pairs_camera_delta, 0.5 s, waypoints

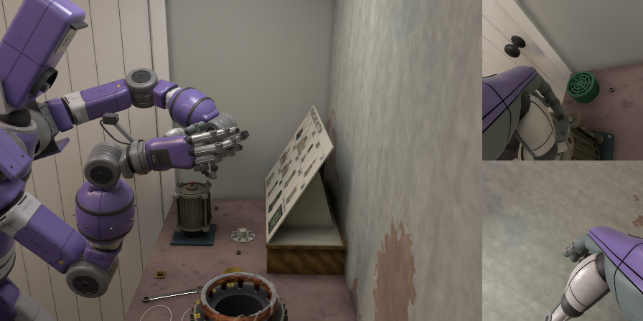R -48 -59 897, 79 -37 49, 58 19 -79, 96, tips 15 -12 123, 21 106 124, 4 106 125, -13 107 122. L -103 57 1460, -1 93 36, 56 30 -77, 1, tips 17 -34 106, 18 -57 108, 6 -44 63, -10 -42 56. Base. Camera 747, 0 -94 -35

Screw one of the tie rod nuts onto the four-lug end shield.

R: position x=+0 y=+0 z=-1 rotation rx=+0.0 ry=+0.2 rz=+0.1 thumb thumb_x=+0 thumb_y=+0 thumb_z=+0 | L: position x=-6 y=-4 z=+11 rotation rx=+0.3 ry=-2.9 rz=-0.7 grip=-1 thumb thumb_x=+0 thumb_y=-6 thumb_z=-3 index index_x=+1 index_y=+7 index_z=-4 middle middle_x=+0 middle_y=+0 middle_z=+0 ring ring_x=+0 ring_y=+1 ring_z=+0 | base forward=+0 left=+0 turn_left=+0.0
